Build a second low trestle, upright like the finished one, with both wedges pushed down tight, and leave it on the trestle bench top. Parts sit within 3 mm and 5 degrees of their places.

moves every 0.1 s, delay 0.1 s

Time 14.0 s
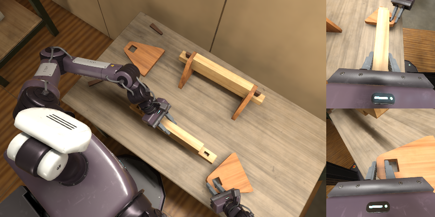C571 R553793271458562566591525534021e548690185 L511763322556572460442500419036e401718374

R505477508496507515500
R505478508496507515500
R505479507497507515500
R506480507497507515500
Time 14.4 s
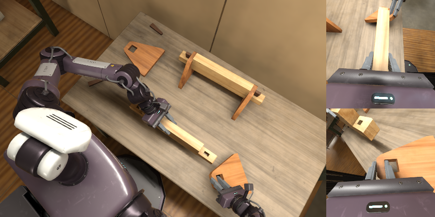C571 R555783275451556567585549521021e549689186 L511763322556572460442500419036e401718374

R507481506497507515500
R506482506498508515500
R506483505499508515500
R505484504499508515500
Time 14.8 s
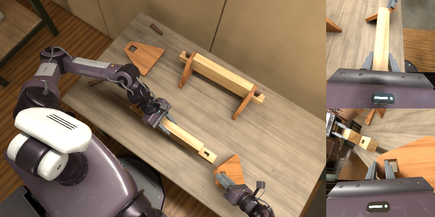C571 R559775278446547570572569509021e549690187 L511763322556572460442500419036e401718374

R505485503499508515500
R504486502500508515500
R503486502501509515500
R501488502501510515500
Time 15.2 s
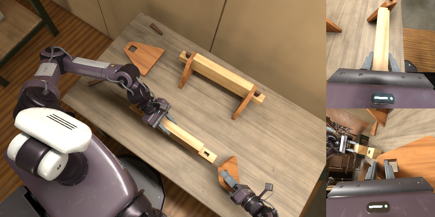C571 R562769279445535576554584501021e549691187 L511763322556572460442500419036e401718374

R500489501501510515500
R499490500502510515500
R497491501503511514500
R496492502503511514500
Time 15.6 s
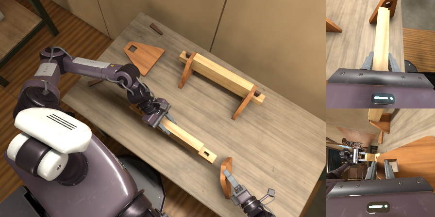C571 R562764280451521584532595496021e546691183 L511763322556572460442500419036e401718374

R496493502503511513500
R497495505504512512500
R498497508504514511500
R502498512504514509500
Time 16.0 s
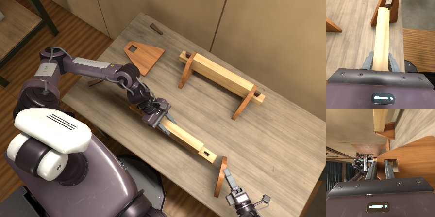C571 R562762282463508593512599497021e541695179 L511763322556572460442500419036e401718374

R504499516503513507500
R497501515502508504500
R489503512
R491501507500501500500
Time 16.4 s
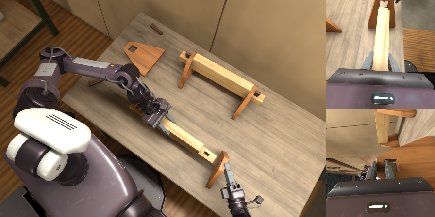C571 R562762288480500598501600500021e535702177 L511763322556572460442500419036e401718374

hold
hold
hold
hold
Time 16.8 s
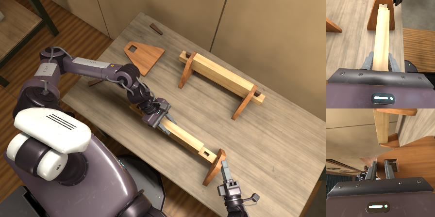C571 R560763289481500598501600500021e535703178 L511763322556572460442500419036e402718374

R498499500
R497499501
R495500504
R494500505500499501500
R494499504
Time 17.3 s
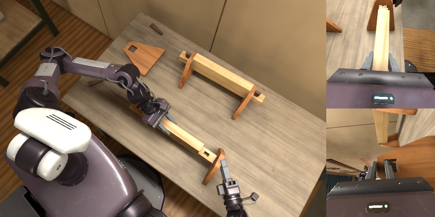C571 R560763290481500598501600500021e535704178 L511763322556572460442500419036e402718374

R494499501500500500500
R495499500
R495499499500501500500
R495499499500503500500
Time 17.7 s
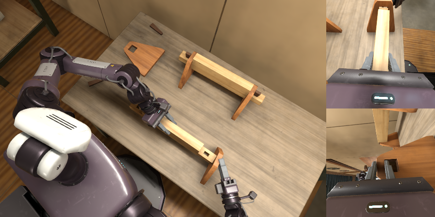C571 R558764291480500598500600500021e535704178 L511763322556572460442500419036e401718374

R495499500500506500500
R495498501500508500500
R496498501500508500500 L499498501500499499500
hold
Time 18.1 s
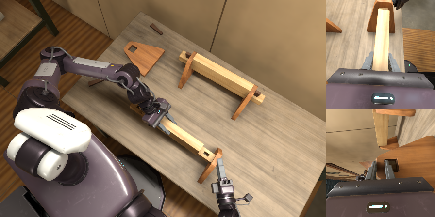C571 R557764291490501599500600499021e533704176 L511763322556572459441500419036e402718374

hold
L499498500
hold
hold
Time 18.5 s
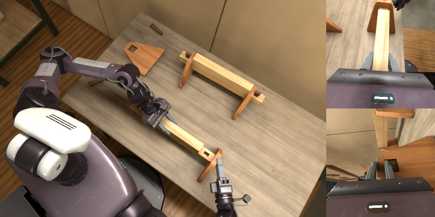C571 R557764292492501600500600499021e532704175 L511763322556572459442500419036e402718374

hold
R497498499
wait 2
R498498500
hold
R498499500501500500512
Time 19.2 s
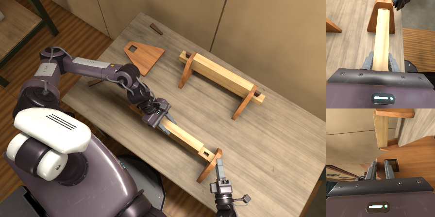C571 R556764291492501600500600499021e532703175 L511763322556572459441500419036e401718374

hold
hold
hold
hold
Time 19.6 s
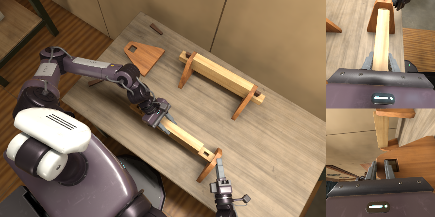C571 R556764291492500600500600500025e531704175 L511763322556572460442500419036e402718374

hold
R499499499
R505499495
R511502491500500500515
R507513492
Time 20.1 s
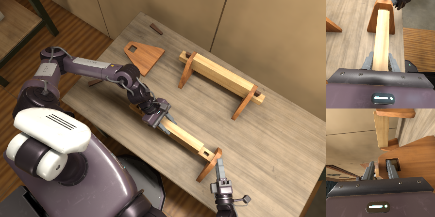C571 R557763291492500600500600500033e531704175 L511763322556573460442500419036e402718374

R499521496
R493515502
R487506508
R481501512499500499500
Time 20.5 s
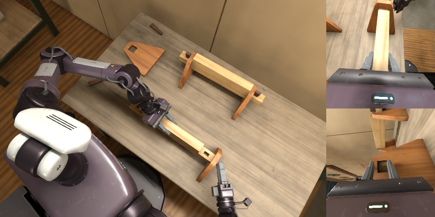C571 R558770289492499600500600500041e530709177 L511763322556573460442500419036e402718374

R477499515
R475499516
R476498516
R480499513
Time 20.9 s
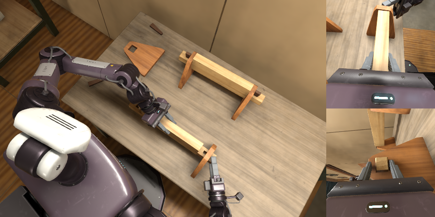C571 R551771295493501600501600499048e529710177 L511762322556572460442500418036e401718374

R486499509
hold
R496498501
hold
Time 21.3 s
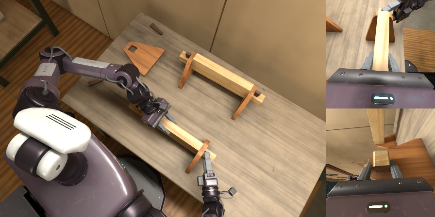C571 R545771298493501600501600499048e528712178 L511763322556572460442500418036e401718374

R497498501500500500500
hold
R498499499
R500499489
R503499477
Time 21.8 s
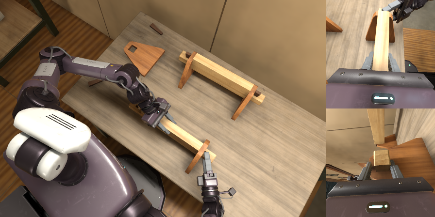C571 R545771298493500600500600500048e528712178 L511763322556572460442500418036e401718374

R507498466
R512494464501500501518
R520481483502498504500
R528467505503497507500
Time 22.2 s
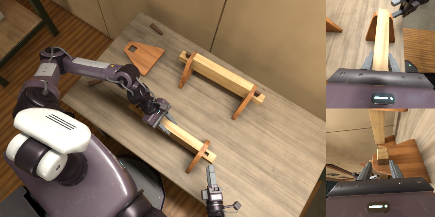C571 R550769284492500600499600500048e529704174 L511763322556572460442500418036e402718374

R530459517503496509500
R528457519503496510500
R526455518502496510500e514490506
R523454516502496509500
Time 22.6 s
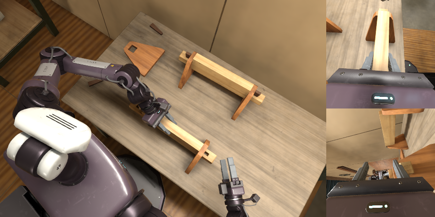C571 R563751291487494599484599504066e533700175 L511763322556572460442500419036e401718374

R521452515501495509500
R518451515500494510500
R514450515499494511500
R511449515499494512500
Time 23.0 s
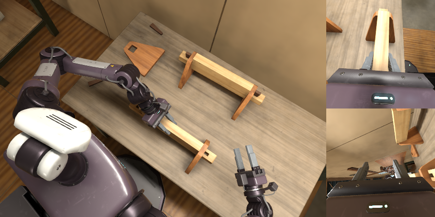C571 R573730298479491597469595502066e539695177 L511763322556572460442500418036e401718374

R507449514497493512500
R502449514495492513500
R496452514493491513500
R490457514491491513500
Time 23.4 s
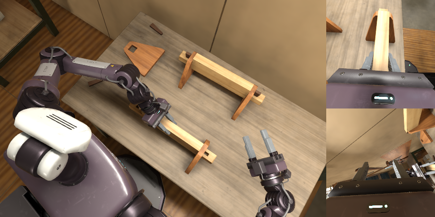C571 R576709305470492595451587492066e543690180 L511763322556572460442500419036e401718374

R484465514489492512500
R479474513488493511500
R476484512487493510500
R472492512486493509500
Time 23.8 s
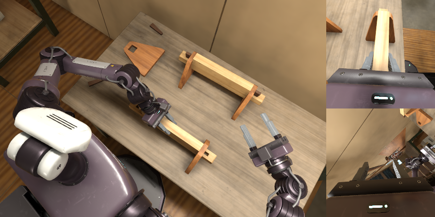C571 R569695312459501591439574471066e547685183 L511763322556572460442500419036e401718374

R470501512484494507500
R467508512483495506500
R466515512483495505500
R466521510483495503500
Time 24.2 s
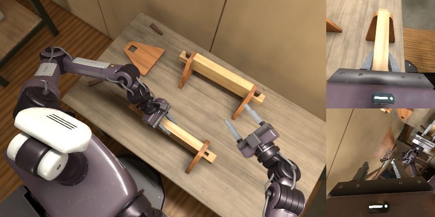C571 R557697318450518585434556450066e551689188 L511763322556572460442500419036e401718374

R466527509482496502500
R466532507482496502500
R467537504482497501500
R467541501481497500500
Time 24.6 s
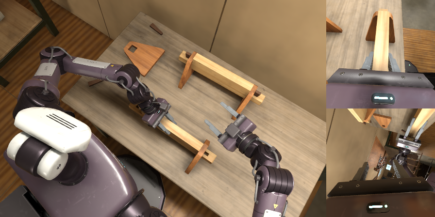C571 R542710322444537574436538433066e555695197 L511763322556572460442500419036e401718374

R468544498481497499500
R469545495482498499500
R470547492482498498500
R472547489482497498500
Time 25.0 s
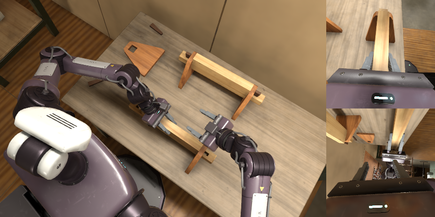C571 R529731321442557558439517423066e557700206 L511763322556572460442500419036e401718374

R476545488484498498500
R481542489487499497500
R488537492492499498500
R494532495496499499500
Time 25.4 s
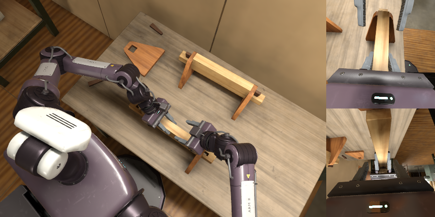C571 R519750316443570543442502419066e558706212 L511763322556572460442500419036e401718374

R498529498
R499525499
R499514499
R499504499
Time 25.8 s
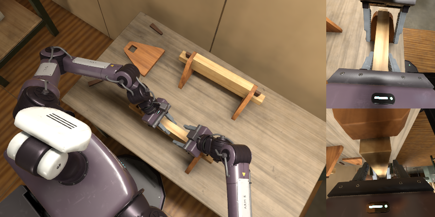C571 R519762316442571541442500418066e556710214 L511763322556572460442500419036e401718374

hold
R499499499500500500460
R499499499500500500460
R499499500500500500460
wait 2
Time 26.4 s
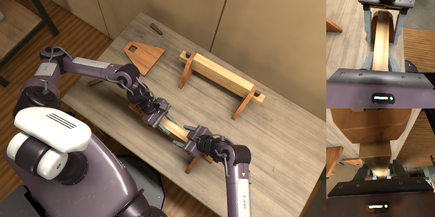C571 R519763316442571541442500418058e556710213 L511763322556572460442500419036e401718374

R499499499500500500460
R499499499500500500463
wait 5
L499499500500500500530
hold
hold
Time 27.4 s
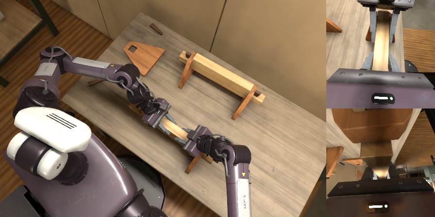C571 R519763316443571541442500419036e556710213 L511763322556572460442500419036e402718374

hold
hold
hold
hold
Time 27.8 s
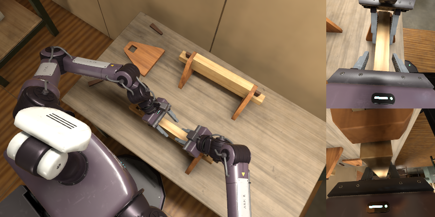C571 R519763316443572540442500418036e556710214 L511762322556572460442500419066e402718374

hold
R499497499
R498496500
R497496500501500501500
hold
L497495501
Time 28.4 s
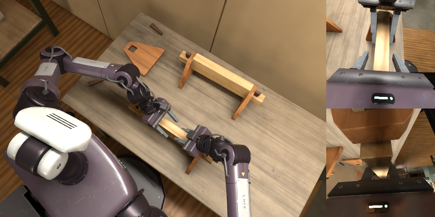C571 R518763316442571541442500418036e556711214 L511762322556572460442500419066e402718374

L494486503
L490477506
L487471508500499500500
L490473513497492501472
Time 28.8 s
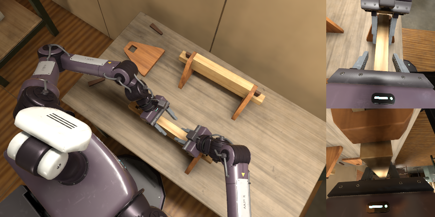C571 R518763316442571541442500418036e556711213 L509757324556572460442500419066e400715376

L498483518492482503500
L503492522489476504500
L504496524489473504500
L503496523488473504500
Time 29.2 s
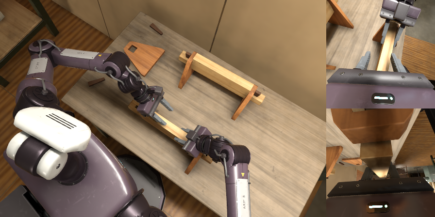C571 R518763316442571541442500418036e556711213 L508749331562571467463489408048e394711377

L503496523487473503500
L502498524487474502500
L501498525487474502500
L500498525486474502500
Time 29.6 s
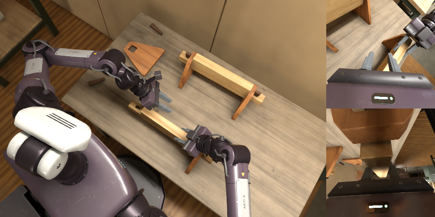C571 R518763316442571541442500418036e556711213 L509748342570569480503469405038e389710375

L500498525486474501500
L500499525486474500500
L499500525486474499500
L497500526485474499500
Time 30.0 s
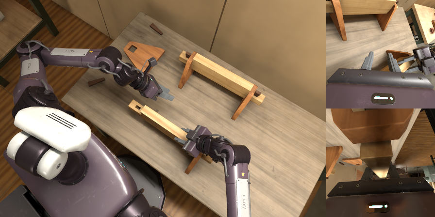C571 R518763316442571541442500418036e556711213 L510747354573568494539450422038e385709374

L496501527485474499500
L496502527485475498500
L496502528485475498500
L495503527485475497500
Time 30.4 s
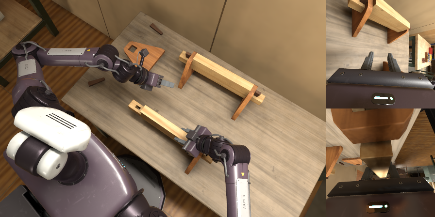C571 R518763316442571541442500418036e556711213 L509748366574566508562435457038e382709373

L493504528485475497500
L492504528485475497500
L491505528485475496500
L491507529485474495500
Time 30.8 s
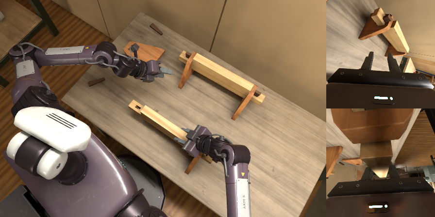C571 R518763316442571541442500418036e556711213 L506750379572567520568427499038e380709372

L489508530485475496500
L488508530485475496500
L487510529485475495500
L486511529485475495500
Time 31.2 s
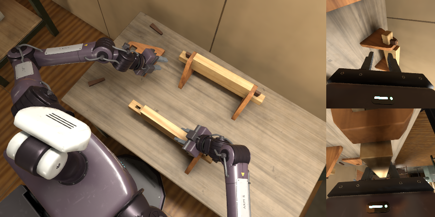C571 R518763316442571541442500418036e556711213 L502754393566568532555427541038e378710370

L485512530485475495500
L484514530485475495500
L482516530486474495500
L480517530486474495500
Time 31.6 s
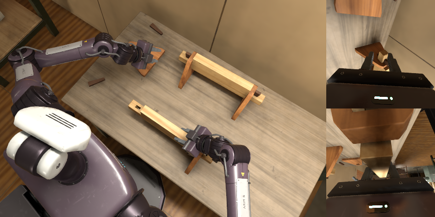C571 R518763316442571541442500418036e556711213 L496760406558572539527438573038e378713368

L479519530486475496500
L477521530485475496500
L476522529485474496500
L474523528486474497500
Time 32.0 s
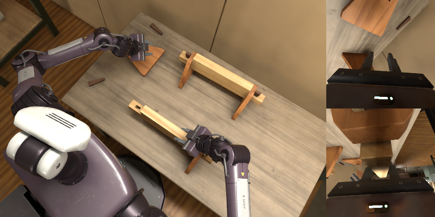C571 R518763316442571541442500418036e556711213 L487769420547577543491456589038e380717367

L472525527486475498500
L470527526485475498500
L469528525485474498500
L470528522486476499500
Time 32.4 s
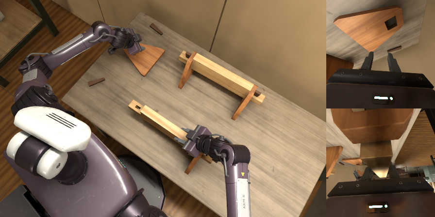C571 R518763316442571541442500418036e556710213 L475780433533585540454478586038e385721366

L471526518487479500500
L474522515489481500500
L479519511490484500500
L483514508492488500500
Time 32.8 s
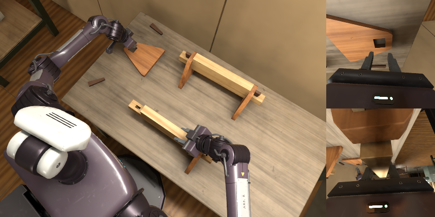C571 R518763316442571541442500418036e556710213 L462793442522592531427494569038e392724366

L488510504495492500500
L492505502497495501500
hold
hold
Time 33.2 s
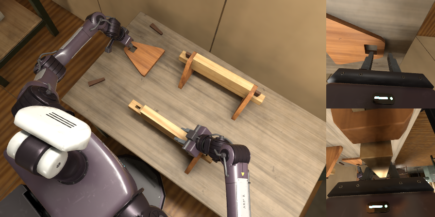C571 R518763316442571541442500418036e556710213 L457798445518595525419500558038e396724368

hold
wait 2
R501497498 L500499498
R502496498
hold
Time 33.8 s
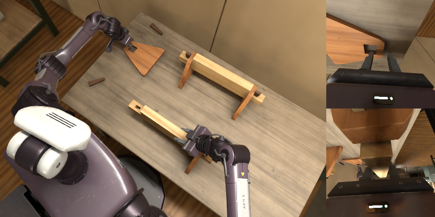C571 R518763316442571541442500418036e556710213 L457798445518595525418500558038e396724368

L500498498
hold
L499499498
L500509499
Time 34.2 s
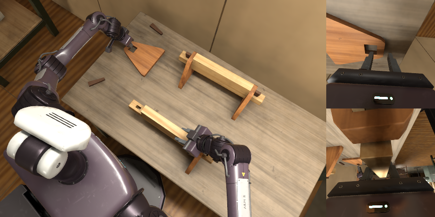C571 R519762316442571541442500418036e556710213 L457798444518595525418500558038e396724368

L501520499501500499500
L500517499
L499506499
hold
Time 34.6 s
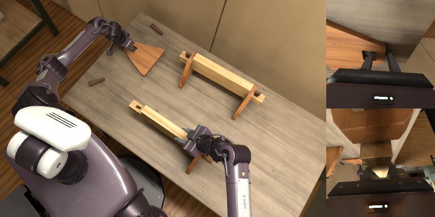C571 R519762316442571541442500418036e556710213 L457804444518595525419500558038e397726367

L500498498500500500462
hold
hold
hold
hold
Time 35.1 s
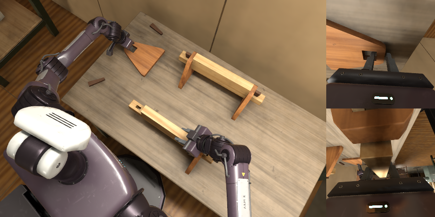C571 R519762316442571541442500418036e556710213 L457804444518595525419500558030e397726367

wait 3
L499498499
L500496499501501500500
L504492503503505503500
L508487507504508505500
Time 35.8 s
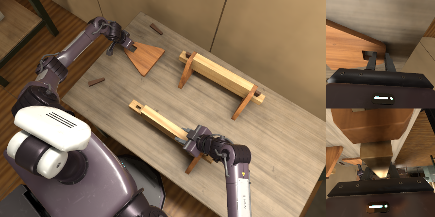C571 R519762316442571541442500418036e556710213 L457804445518595526419499559022e397726367

R500498498 L512483510506511506500
L515481511508514507500
L516479511509515507500
L516480510509514507500
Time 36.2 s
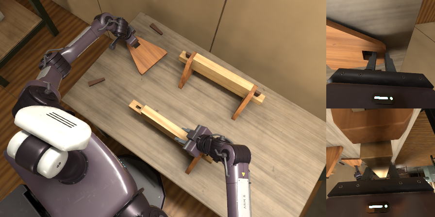C571 R519763316442571541442500418036e556710213 L463797450513594533433484572022e401723370

L517481508509514506500
L517482506509515506500
L517482504510515505500
L517483502510515504500
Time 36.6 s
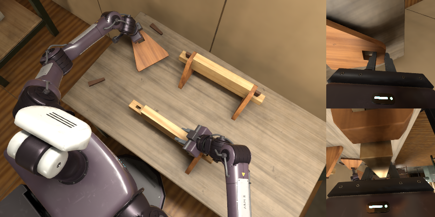C571 R519763316442571541442500418036e556710213 L471790454512589544453466582021e403720373

L516483501510515504500
L515483500510515504500
L515484497510515503500
L514485495510515502500
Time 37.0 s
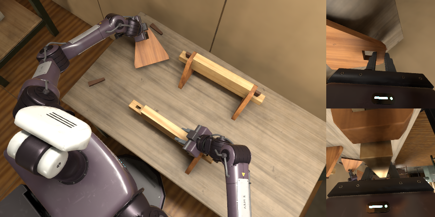C571 R519763316442571541442500418036e556710213 L478783455517582554476450583021e400717374

L513486493510515501500
L512486492510516501500
L511487491510516500500
L510487490510515499500
